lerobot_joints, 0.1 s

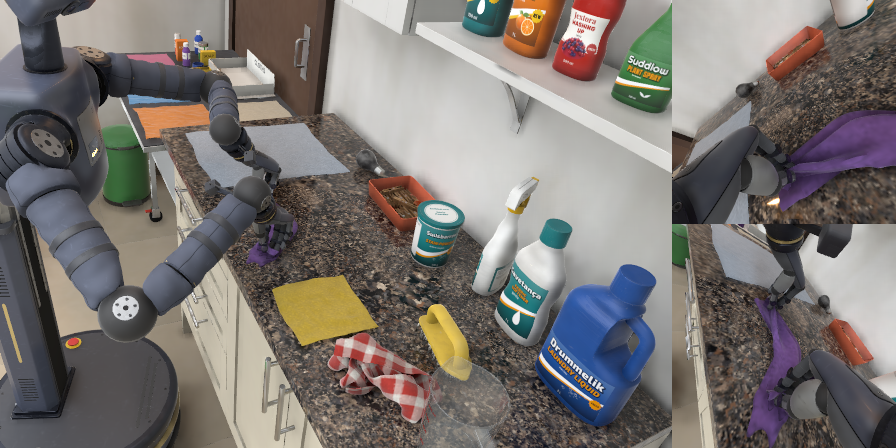R joints 45 43 -40 111 72 -78 -12, 503 -141 748, 0 0 -100, 49 87 0, 0, tips 13 39 125, 21 52 126, 3 51 126, -12 47 122, -27 49 109. L joints 77 26 -84 114 43 -106 104, 506 71 748, 0 0 -100, -92 -40 0, 0, tips 16 -38 125, 22 -53 126, 5 -51 126, -12 -46 122, -28 -49 110. Torso joints 675. Base. Camera 434 -1147 1509, 18 81 -56, 98 -13 12
{"right_j1.pos": 45.5, "right_j2.pos": 43.2, "right_j3.pos": -39.9, "right_j4.pos": 110.9, "right_j5.pos": 72.2, "right_j6.pos": -77.5, "right_j7.pos": -11.8, "right_grip.pos": 0, "right_thumb_x.pos": 13.5, "right_thumb_y.pos": 39.5, "right_thumb_z.pos": 125.1, "right_index_x.pos": 21.1, "right_index_y.pos": 51.5, "right_index_z.pos": 126.0, "right_middle_x.pos": 3.4, "right_middle_y.pos": 51.3, "right_middle_z.pos": 125.5, "right_ring_x.pos": -12.5, "right_ring_y.pos": 47.3, "right_ring_z.pos": 122.1, "right_little_x.pos": -27.2, "right_little_y.pos": 48.6, "right_little_z.pos": 109.5, "left_j1.pos": 76.9, "left_j2.pos": 25.7, "left_j3.pos": -84.3, "left_j4.pos": 113.8, "left_j5.pos": 43.4, "left_j6.pos": -106.1, "left_j7.pos": 104.1, "left_grip.pos": 0, "left_thumb_x.pos": 15.8, "left_thumb_y.pos": -38.5, "left_thumb_z.pos": 125.2, "left_index_x.pos": 21.9, "left_index_y.pos": -52.5, "left_index_z.pos": 126.3, "left_middle_x.pos": 5.0, "left_middle_y.pos": -50.9, "left_middle_z.pos": 125.5, "left_ring_x.pos": -12.4, "left_ring_y.pos": -46.5, "left_ring_z.pos": 122.0, "left_little_x.pos": -28.1, "left_little_y.pos": -48.6, "left_little_z.pos": 109.6, "t1.pos": 674.8, "forward.pos": 0.0, "left.pos": 0.0, "turn_left.pos": 0.0}

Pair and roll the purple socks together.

{"right_j1.pos": 44.5, "right_j2.pos": 43.9, "right_j3.pos": -39.8, "right_j4.pos": 111.8, "right_j5.pos": 72.1, "right_j6.pos": -77.0, "right_j7.pos": -11.7, "right_grip.pos": 0, "right_thumb_x.pos": 20.0, "right_thumb_y.pos": 77.5, "right_thumb_z.pos": 105.0, "right_index_x.pos": 19.0, "right_index_y.pos": 29.0, "right_index_z.pos": 114.8, "right_middle_x.pos": 4.8, "right_middle_y.pos": 40.6, "right_middle_z.pos": 119.9, "right_ring_x.pos": -12.5, "right_ring_y.pos": 47.6, "right_ring_z.pos": 122.0, "right_little_x.pos": -27.5, "right_little_y.pos": 49.1, "right_little_z.pos": 109.5, "left_j1.pos": 76.3, "left_j2.pos": 25.4, "left_j3.pos": -84.6, "left_j4.pos": 114.6, "left_j5.pos": 42.9, "left_j6.pos": -106.5, "left_j7.pos": 105.0, "left_grip.pos": 0, "left_thumb_x.pos": 19.8, "left_thumb_y.pos": -76.8, "left_thumb_z.pos": 105.3, "left_index_x.pos": 18.3, "left_index_y.pos": -29.0, "left_index_z.pos": 115.0, "left_middle_x.pos": 5.1, "left_middle_y.pos": -41.5, "left_middle_z.pos": 120.1, "left_ring_x.pos": -12.4, "left_ring_y.pos": -47.2, "left_ring_z.pos": 121.9, "left_little_x.pos": -27.5, "left_little_y.pos": -49.4, "left_little_z.pos": 109.6, "t1.pos": 674.8, "forward.pos": 0.1, "left.pos": 0.0, "turn_left.pos": 0.0}
